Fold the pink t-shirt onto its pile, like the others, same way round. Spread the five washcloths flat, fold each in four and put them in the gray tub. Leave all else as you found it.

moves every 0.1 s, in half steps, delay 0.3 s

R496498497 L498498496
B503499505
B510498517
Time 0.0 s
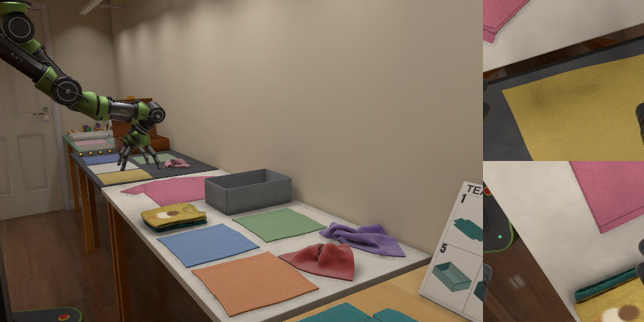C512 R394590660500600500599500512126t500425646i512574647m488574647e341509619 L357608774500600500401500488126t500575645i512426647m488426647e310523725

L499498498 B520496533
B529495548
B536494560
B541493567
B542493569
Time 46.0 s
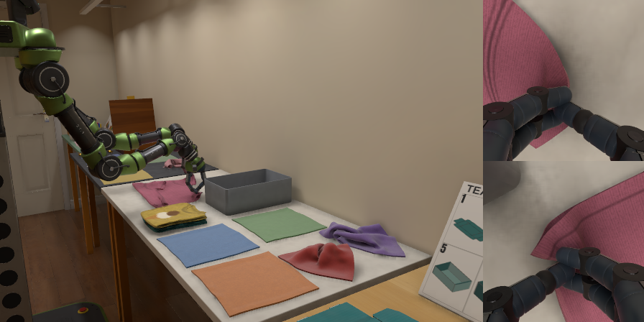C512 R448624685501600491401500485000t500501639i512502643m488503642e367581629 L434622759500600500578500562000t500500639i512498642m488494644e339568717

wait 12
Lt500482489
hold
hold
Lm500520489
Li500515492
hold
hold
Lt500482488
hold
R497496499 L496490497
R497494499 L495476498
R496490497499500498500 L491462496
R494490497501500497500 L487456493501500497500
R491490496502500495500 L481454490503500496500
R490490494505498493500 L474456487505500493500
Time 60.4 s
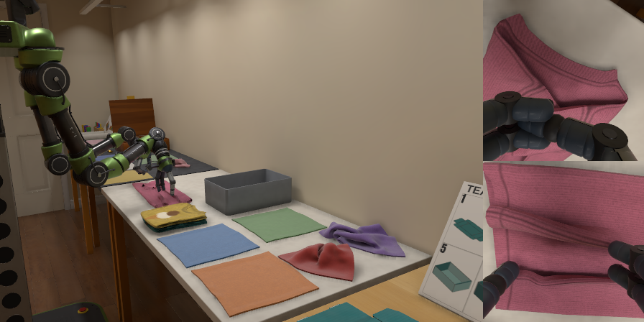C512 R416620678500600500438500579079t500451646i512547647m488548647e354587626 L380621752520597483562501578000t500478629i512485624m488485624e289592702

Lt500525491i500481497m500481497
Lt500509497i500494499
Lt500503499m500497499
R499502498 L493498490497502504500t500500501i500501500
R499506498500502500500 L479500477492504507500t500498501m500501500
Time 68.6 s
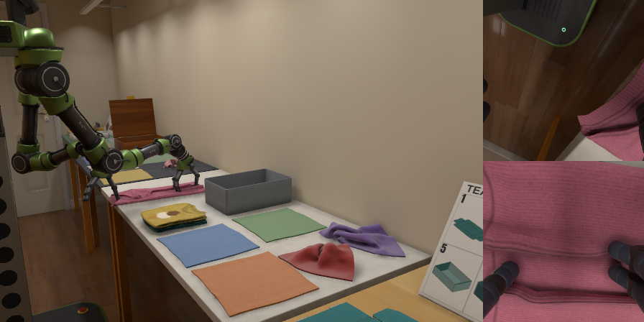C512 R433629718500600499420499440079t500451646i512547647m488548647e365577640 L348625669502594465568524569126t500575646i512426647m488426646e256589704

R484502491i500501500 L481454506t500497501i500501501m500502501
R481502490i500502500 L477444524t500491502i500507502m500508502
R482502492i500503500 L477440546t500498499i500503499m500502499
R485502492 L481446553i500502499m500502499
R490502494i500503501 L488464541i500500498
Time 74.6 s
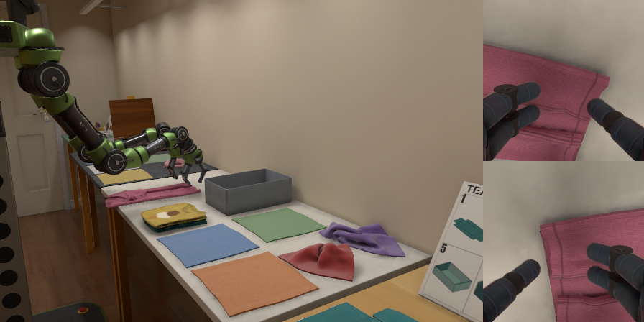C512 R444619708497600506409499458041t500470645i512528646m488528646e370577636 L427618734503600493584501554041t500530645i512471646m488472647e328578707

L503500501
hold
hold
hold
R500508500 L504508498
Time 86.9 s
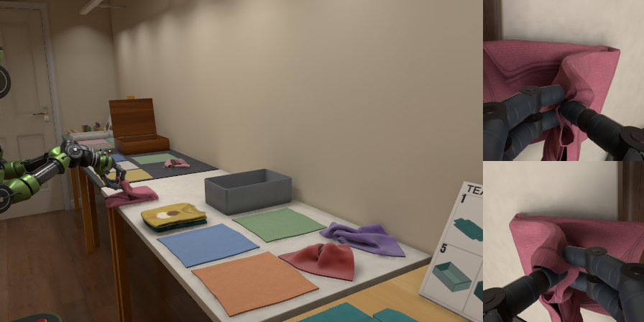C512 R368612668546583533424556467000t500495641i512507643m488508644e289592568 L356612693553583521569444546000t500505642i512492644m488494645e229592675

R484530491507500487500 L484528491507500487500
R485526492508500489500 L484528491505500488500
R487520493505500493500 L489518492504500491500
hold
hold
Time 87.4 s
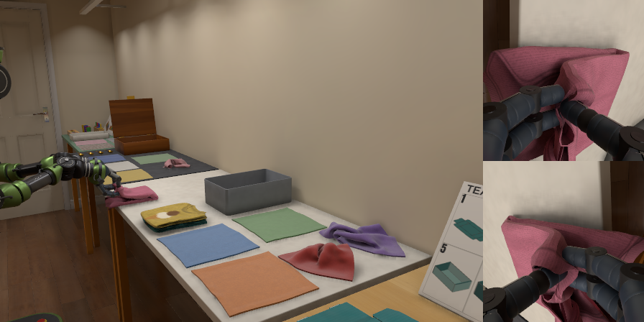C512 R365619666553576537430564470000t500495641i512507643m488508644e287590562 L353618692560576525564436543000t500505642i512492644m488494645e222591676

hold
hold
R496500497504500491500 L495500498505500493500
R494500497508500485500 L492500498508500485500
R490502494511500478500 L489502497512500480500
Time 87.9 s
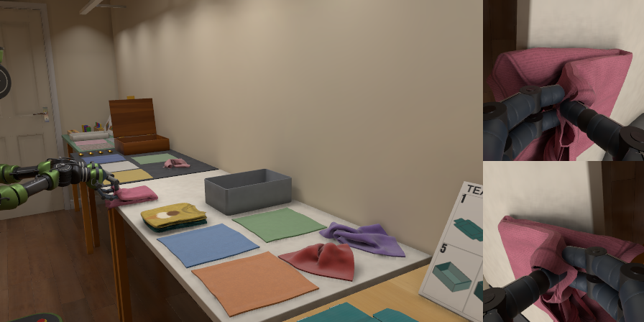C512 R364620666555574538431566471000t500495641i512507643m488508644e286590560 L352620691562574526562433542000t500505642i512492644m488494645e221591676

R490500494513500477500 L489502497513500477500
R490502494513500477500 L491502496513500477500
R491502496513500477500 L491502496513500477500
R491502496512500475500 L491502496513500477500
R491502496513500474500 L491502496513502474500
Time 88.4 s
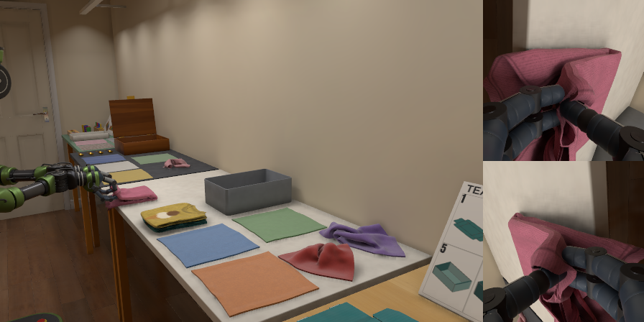C512 R363621665565563543441577476000t500495641i512507643m488508644e286589557 L351621691571563531552423536000t500505642i512492644m488494645e217590677

R491502496513500474500 L491502496513502474500
R491502496513500474500 L491502496513500474500
R493504495513500474500 L493502495513500474500
R494504497513500474500 L493504495513500474500
R494504497515500474500 L493504495515500474500
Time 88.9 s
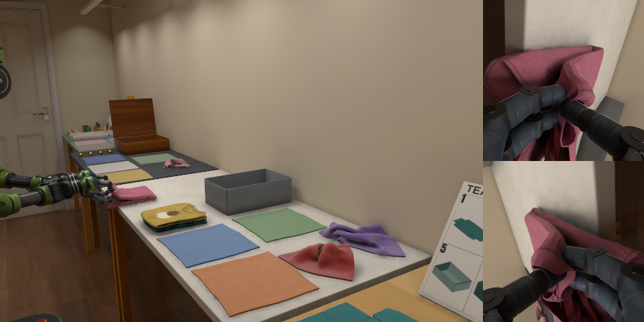C512 R361621665575546548456588484000t500495641i512507643m488508644e287589555 L349621690581546536538412528000t500505642i512492644m488494645e215589679

R492504498515500474500 L493504495515500474500
R491504496513500474500 L493504495515500474500
R491504496513498477500 L494504497512500475500
R494502497509498484500 L494502497508500482500
hold
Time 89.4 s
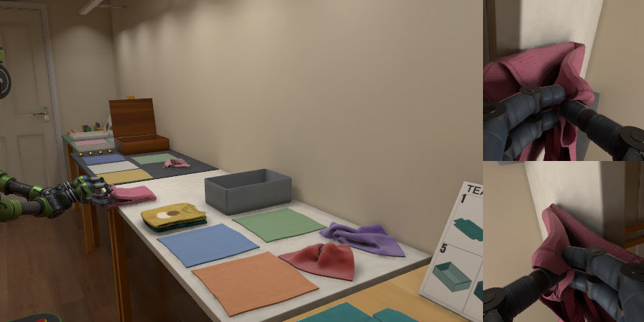C512 R360621664582526552474596494000t500495641i512507643m488508644e289590558 L348621689588526540520404518000t500505642i512492644m488494645e218590679

R499500498503500496500 L497500499
hold
hold
hold
hold
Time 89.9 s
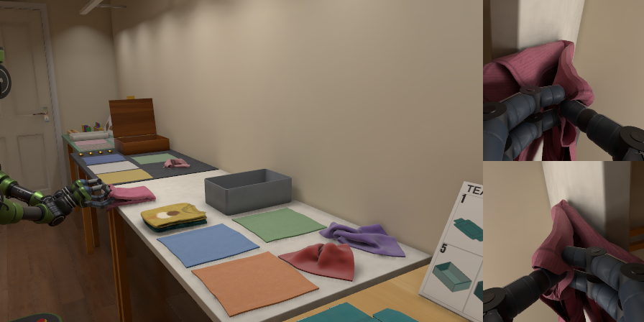C512 R360622664583517553481598498000t500495641i512507643m488508644e289590560 L347622689590517541512402515000t500505642i512492644m488494645e220590678

hold
R500500500
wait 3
R498502501 L498500501
R496502505 L497502504
R495504507 L497504506
R496504509 L495506507
R496504509 L495506507
R495504507 L495504507t500478487i500517492m500518491
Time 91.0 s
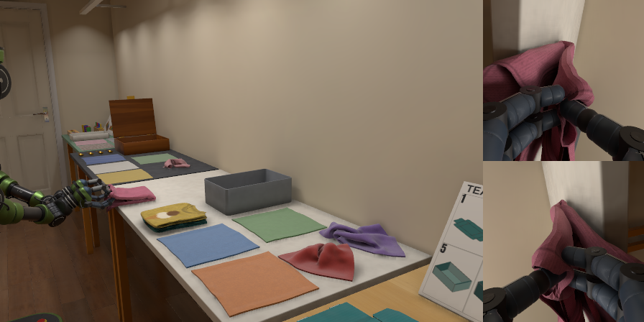C512 R359622664583517553481598498000t500495641i512507643m488507644e289590560 L347622690589517541512402515000t500505642i512492644m488494645e220590678

R496502505 L497502506t500482489i500514493m500515492
Rt500519489i500486493m500483492 Lt500483491i500513494m500514493
Rt500516492i500488495m500485494 L498498501t500489495i500509497m500510496
R499498498t500514492i500489495m500486494 Lt500500501i500501500m500500499
Rt500509496i500493497m500491496 Lt500508503i500496502m500494502
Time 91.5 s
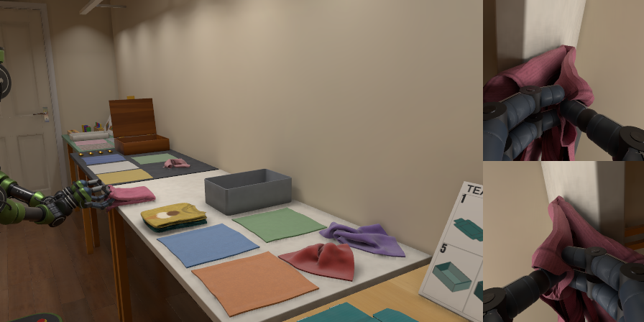C512 R359623666583517553481598498000t500495641i512507643m488508644e290591562 L347623691589517541512402515000t500505642i512492644m488494645e220590678

R497496499t500499501i500500501m500499500 Lt500509503i500495502m500493502
Rt500492504i500505503m500505502 L499498498t500509503i500495502m500494502
Rt500489504i500508502m500507502 Lt500506501i500496501m500495501
Rt500488504i500508502m500508502 Lt500503500
R499498498t500494502i500504501m500504501 L497496499m500499500
Rt500499500i500501500
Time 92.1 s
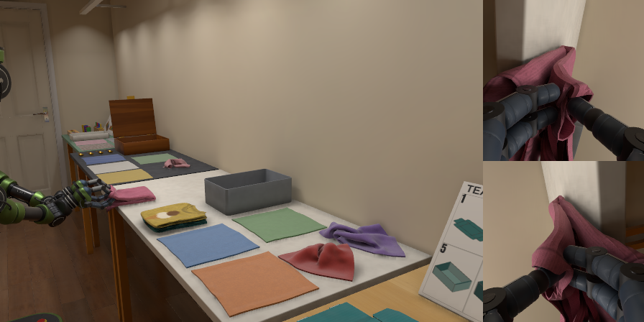C512 R359623666583517553481598498002t500491644i512510646m488510646e290591562 L347623691589517541512402515010t500515646i512487647m488487647e219590678

Rt500499500i500501500m500502500 Lt500501500i500498500m500499500
hold
Rt500499500
hold
R497498499i500501500 L499498498t500501500m500499500
R494498497 L493498495
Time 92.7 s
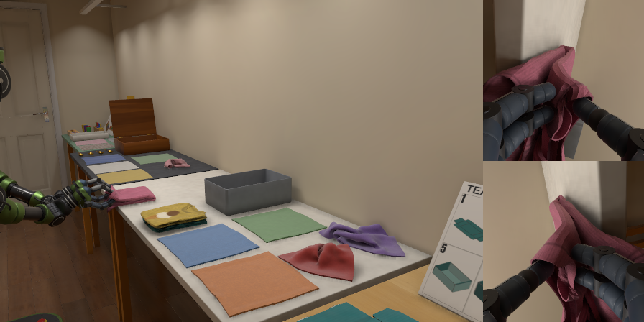C512 R359623666583517553481598498017t500482646i512516647m488517647e290591562 L346622691589517541512402515016t500517646i512483647m488484647e219590678

R487498493 L487498493
R484500491 L482500492
R481500490t500499500i500501500m500501500 L481500490i500499500m500499500
R481498490 L481500490
R481498490 L481498490t500501500
R481498490 L481500490
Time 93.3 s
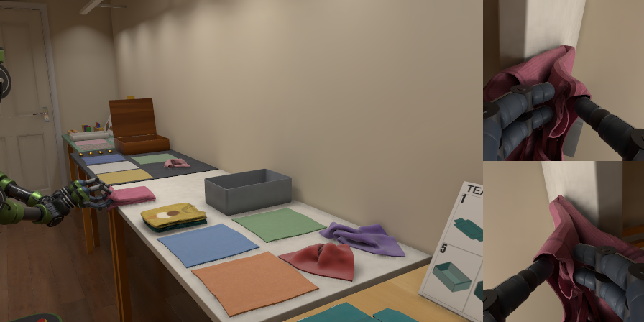C512 R356623665583517553481598498018t500482646i512517647m488517647e290590560 L344622690589517541512402515018t500518646i512483647m488483647e217590679

R483500489 L483498489
R486500492
L494498497
hold
hold
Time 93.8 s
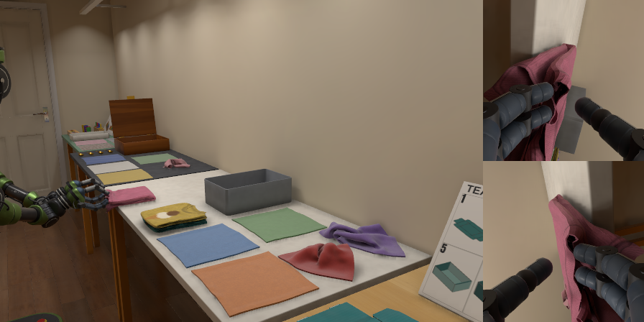C512 R353623663583517553481598498019t500481646i512518647m488518647e291590557 L340622688589517541512402515019t500519646i512482647m488483647e215589681

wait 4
R495500498498500501500t500497500i500503500m500503500 L494500497499500503500t500503500i500497500m500497500
R490500494497500504500 L489500492
R485500492t500495500i500505500m500505500 L484502488498502505500t500504500i500495500m500495500
R484500491498500505500t500497500i500503500m500502500 L483500489498500505500i500497500
R484500491498500505500t500495500i500505500m500505500 L483500489497500506500t500505499i500495499m500495499
R484500491497500506500t500497500i500503500m500503500 L483500489t500503499i500497499m500497499
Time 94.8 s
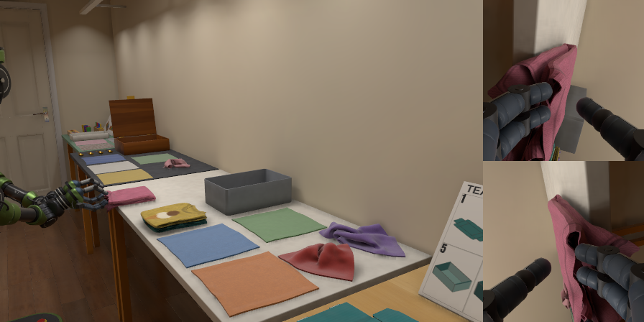C512 R351623662583519553480598497024t500479646i512520647m488520647e292589556 L339622687589519541513402515024t500521646i512480647m488480647e214589682

R485500492t500495500i500505500m500506500 L484502491497500504500t500505500i500495500m500495500
R486502492496500505500t500498500i500503500m500503500 L485502490497500504500i500496500m500496500
R489504492496500505500t500495499i500506499m500506499 L489502492497500506500t500505500i500494500m500494500
R493506495497500506500t500497499i500503499m500502499 L493504495t500504500i500496500m500496500
R495506498498500505500t500494500i500506500m500506500 L495506496497500506500t500506500i500494500m500494500
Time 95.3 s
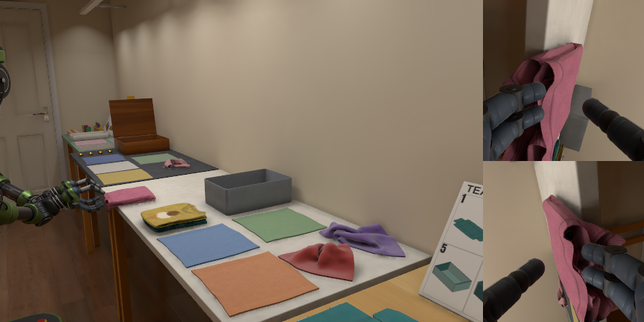C512 R348623660582523553476597495036t500473646i512526647m488526647e293589553 L336623685589523541517403517035t500527645i512475646m488474647e211587685

R496506500498500505500t500496500i500503500m500504500 L496508497t500504500i500496500m500496500
R497508499498500505500t500494500i500506500m500507500 L496508497496500505500t500505500i500494500m500494500
R496508497497500504500t500496500i500504500m500504500 L497508499497500504500i500496500m500496500
R496508497497500504500t500494500i500506500m500506500 L497506499498500505500t500506500i500494500m500494500
R496508497496500505500t500496500m500504500 L497508499498500505500t500504500i500496500m500496500
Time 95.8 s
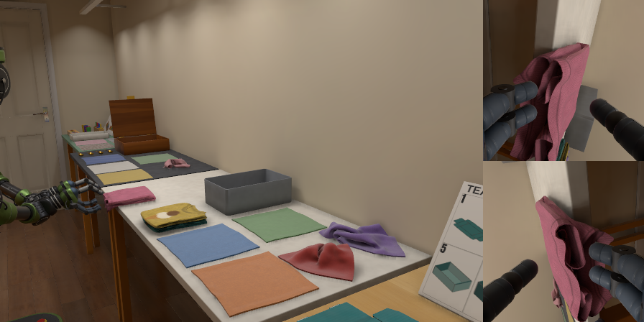C512 R347625659581527552472596493048t500467646i512532647m488532647e293588552 L334624684588527540521404519049t500534645i512468646m488468647e210587686

R497508499497500506500t500494500i500506500m500506500 L496508497497500506500t500506500i500494500m500494500
R497506499497500506500t500497500i500504500m500504500 L496508497i500496500m500496500
R496506497498500505500t500494500i500506500m500506500 L496508497497500506500t500505500i500494500m500495500
R498508496498500505500t500496500i500504500m500504500 L497508499i500496500
R499510498497500504500t500494500i500506500m500505500 L499510498497500506500t500505500i500495500m500495500
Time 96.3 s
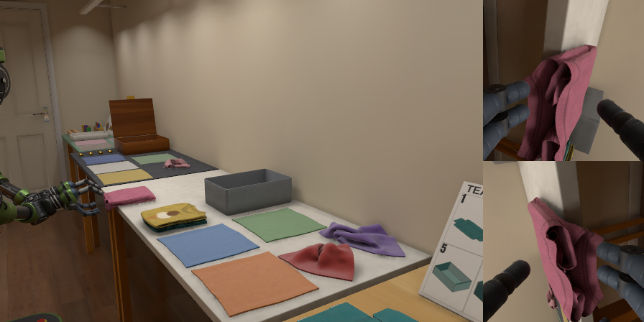C512 R346627659580531552469595491062t500459646i512539646m488539647e294588551 L334626684586531539525405521063t500541645i512461646m488460647e210587686

R500512500496500505500i500504500 L500512500
R501514502497500506500t500495500i500505500m500505500 L503514501497500504500t500505500i500495500m500494500
R503514501i500504500m500504500 L503514501497500504500m500496500
R503514501498500505500t500495500i500505500m500506500 L503514501497500506500t500505500i500495500m500495500
R503514501497500504500i500504500m500504500 L501514502497500506500
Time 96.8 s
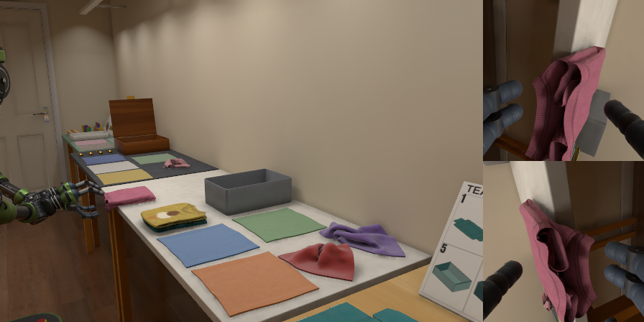C512 R346629659579535551465593489076t500453646i512546647m488545647e294588551 L334629683585535539528407523075t500547645i512455647m488455647e210587686

R503514501496500505500t500495500i500505500m500505500 L501514502497500506500t500506500i500495500m500495500
R501514502496500505500 L501514502t500504500i500496500
R500510500
L500504500
R500502500501500502500
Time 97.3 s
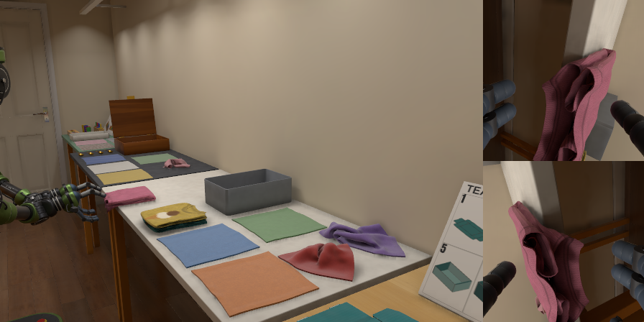C512 R347632659577539550462592487088t500447646i512552647m488552647e293588552 L334632684584540538532409525088t500553645i512448647m488448647e210587686

R500500500
hold
hold
R511500503503500494500 L507500505502500495500
R522500506507500487500 L516502512506500490500
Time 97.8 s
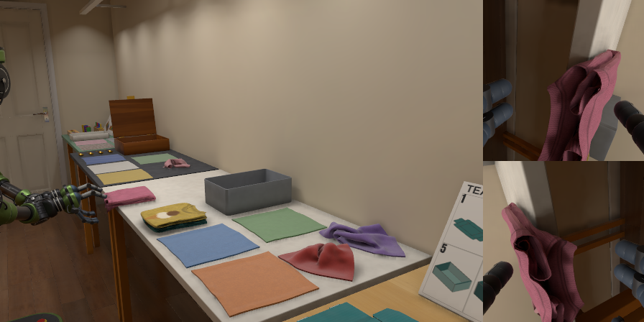C512 R347633659577541550460591486091t500445646i512553647m488553647e293588552 L334633684584540538532409525091t500555645i512447647m488447647e211587685

R530502509509500484500 L520502516509500484500
R531502511508500482500 L522502515509500484500
R529502512508500485500 L522502515508500485500
R525502512507500487500 L523500513507500487500
R525500512506500490500 L523500513506500490500
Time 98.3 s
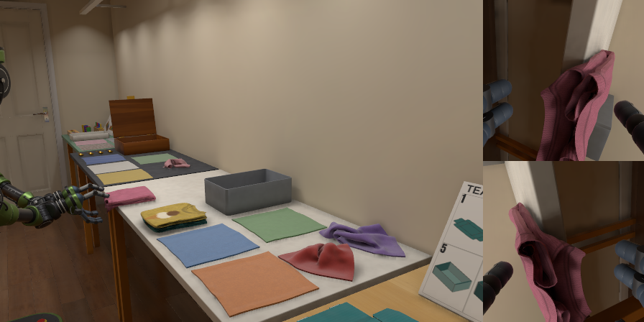C512 R351633661580532551468594491091t500445646i512553647m488553647e292590556 L337633686586532539525406522091t500555645i512446647m488447647e214588682

R523500513504500491500 L525500512506500490500
R523500513504500491500 L525500512505500493500
R523500513504500491500 L525498512505500493500
R525500512505500493500 L523498513504500491500
R523498513505500493500 L521500514504500491500
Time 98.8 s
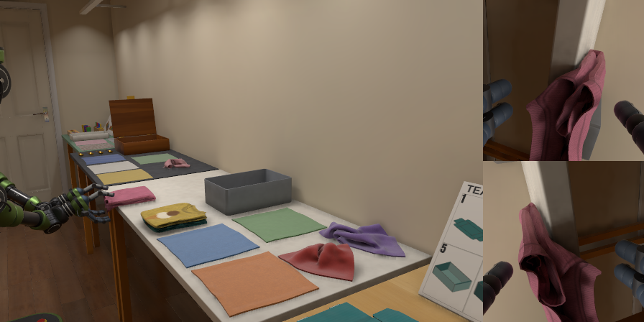C512 R357633664582523553476597494091t500445646i512553647m488553647e291591563 L343633689588523540517403517091t500555645i512446647m488447647e220590679

R515498508503500494500 L515500508
L507498505503500496500
L502498499
hold
hold
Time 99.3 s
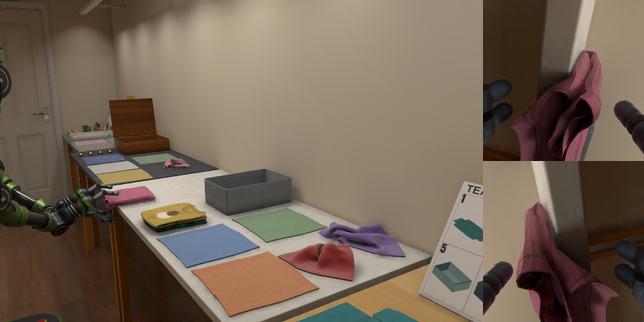C512 R361633666583518553481598497091t500445646i512553647m488553647e291592568 L347633692590518541513402515091t500555645i512446647m488447647e225591677

hold
R497498499t500502500i500498500m500498500 L498498501t500497500i500502500m500501500
R497496499t500510500i500492500m500492500 L497496499t500490500i500508500m500507500
R497494499t500502500i500498500m500499500 L497494499t500498500i500502500m500501500
R497492499t500513500i500490500m500490500 L498492496t500487500i500510500m500510500
R497492499t500501500i500498500m500497500 L499492498t500499500i500503500m500503500
R497492499t500508500i500494500m500494500 L499492498t500493500i500506500m500505500
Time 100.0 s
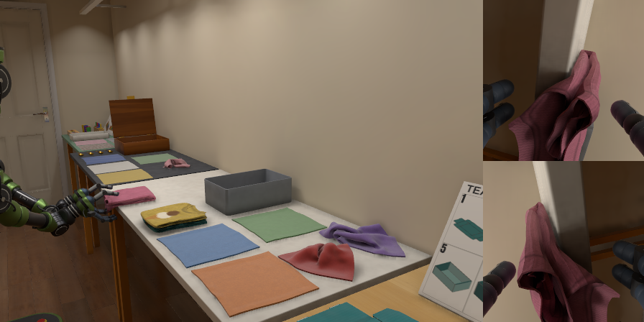C512 R361633666583517553481598497081t500451646i512549647m488549647e291592567 L347633691590517541512402514081t500549645i512451647m488450647e225591677

R499492498t500499500i500499500m500499500 L497492499t500483498i500514499m500513499
R497492499t500502500i500496500m500496500 L497492499t500498500i500504500m500504500
R497492499t500506499i500495500m500495500 L497492499t500498500i500503500m500503500
R497492499t500503500i500497500m500497500 L499492498t500505500m500499500
R497492499t500506500i500495500m500495500 L498492496t500502500m500501500
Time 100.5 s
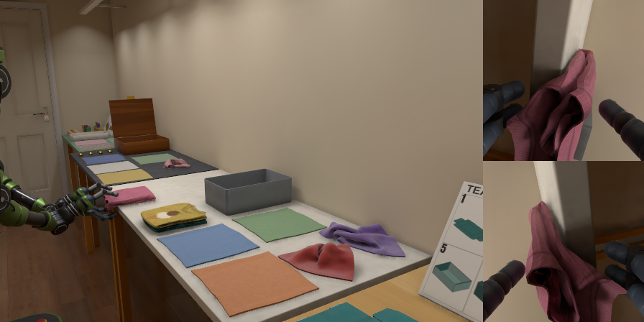C512 R360631666583518553481598497071t500456646i512544647m488544647e291591566 L347631691590517541512402514056t500535645i512463646m488461646e224591677

R497492499t500515498i500487499m500487499 L498494496t500499500i500502500m500504500
Rt500502500i500498500m500498500 L496494497t500494500i500504500
R497494499t500512498i500491499m500491499 L497494499t500497500i500503500
R497494499t500497501i500500501m500501500 L497494499t500494499i500505499m500505499
R497494499t500500501i500497500m500497500 L499494498t500485497i500512498m500513498
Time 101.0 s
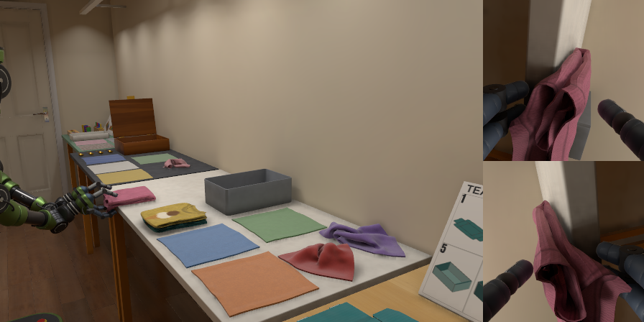C512 R360630666583517553481598497048t500468645i512534646m488534646e291591566 L346630691590517541512402514058t500538645i512463647m488463647e223591677

R497494499t500497501 L499494498t500499500i500501500m500501500
R497494499t500502500i500496500m500496500 L498492496t500491498i500508499m500508499
R497492499t500505499m500498500 Lt500502502i500501501m500501501
Rt500513497i500491499m500492499 L496494497t500494500i500505500m500505500
R497494499t500501500i500499500m500499500 L497494499t500500502i500501501m500501501
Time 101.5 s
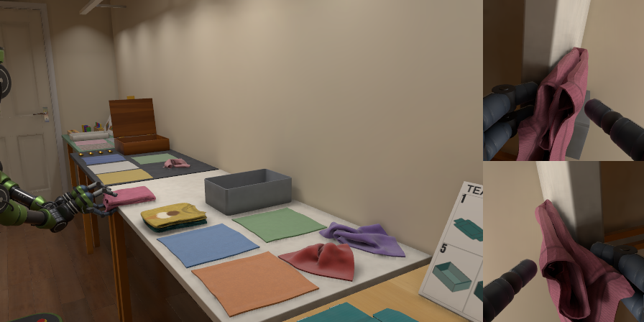C512 R360629666583518553481598497046t500468646i512531647m488531646e291591565 L346629691590517541512402515042t500529644i512470646m488470646e222591677

R497494499t500509498i500492498m500492498 L497494499t500494499i500505499m500505499
Rt500500502i500498501m500498501 Lt500484495i500513497m500513497
R499498498t500504500i500496500m500496500 L499498498t500497500i500504500m500504500
R499502498t500514495i500489497m500489497 L499500498498500501500i500502501m500502501
R500502500499500503500t500527488i500478492m500478493 L499502498t500495500i500504500m500505500
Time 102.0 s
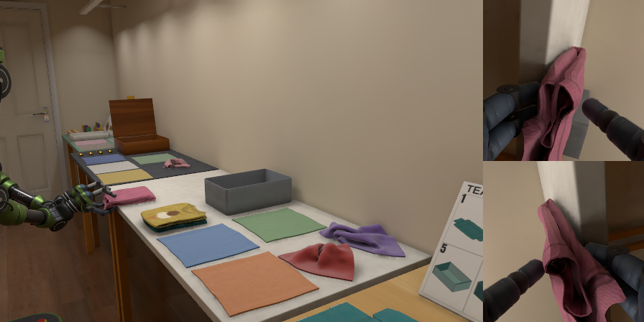C512 R360628666583518553481598497029t500478644i512524646m488524645e290591564 L346628691590517541512402514026t500521644i512477645m488477645e221591678

R498502501t500529485i500475490m500476491 L500502500499500503500t500480492i500515495m500515495
R498502501t500520490i500481493m500481493 L500502500t500469484i500524490m500524490
Rt500519490i500482493m500483493 L500502500t500475486i500521491m500521491
R499502498i500482493 L499502498498500501500t500480489i500518493
R499502498498500501500t500520489i500481492m500483493 L499504498t500479488i500518493
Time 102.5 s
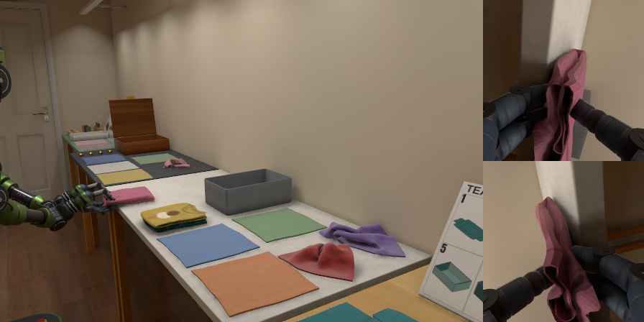C512 R359628666583519553480598497004t500492640i512513643m488513643e290591564 L346628690589519541513402515003t500508641i512487643m488488643e221591678

R499504498m500482493 Lm500517493
R498504501499500503500 L499502498499500503500i500519492
L499502498
R498502501t500521489i500481492 Lt500478487m500518492
Rm500482492 L497502499
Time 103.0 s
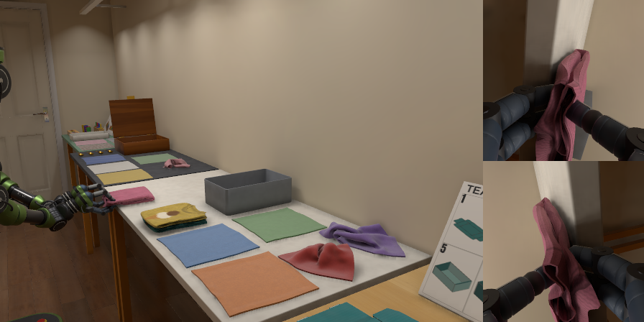C512 R359629666582520553479598496004t500491640i512512644m488512644e290591564 L346629690589520541514402516002t500509641i512488644m488490643e221591678

L499502498
Rt500522488i500480491
Rm500481492
Rm500481491
Rt500522487i500479490
Rm500480491
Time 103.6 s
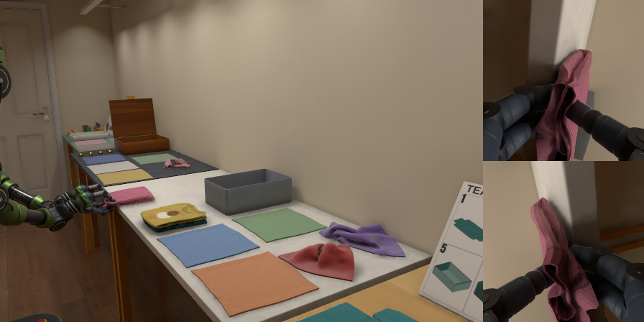C512 R359630666582520553478598496003t500492641i512512644m488512644e291591564 L346630690589521541515402516002t500509641i512488644m488490643e221591678

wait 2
R499492498496502505500 L498492501498500505500
R499486498494502510500 L498484501496500509500
R499480498493500513500 L498478501493500513500
R497478499493500513500 L497478499492500514500
R499478498493500513500 L497478499492500514500
R500476500492500514500 L499476498492500514500
R500470500490500519500 L500470500490500519500
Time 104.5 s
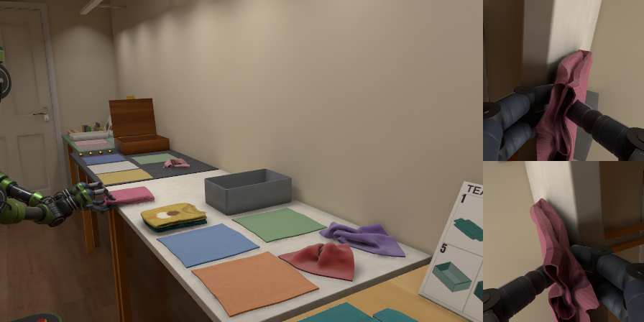C512 R359627666581528552472596493003t500492641i512512644m488512645e290590561 L346627690587528540522404519002t500509641i512488644m488490644e218590678

R503464501487500523500 L503464501487500523500
R503458501487500526500 L503460501487500526500
R503458501486500528500 L503458501485500526500i500520491
R501458502486500528500 L503458501486500528500t500478487
R502458504486500528500 L503458501484500529500
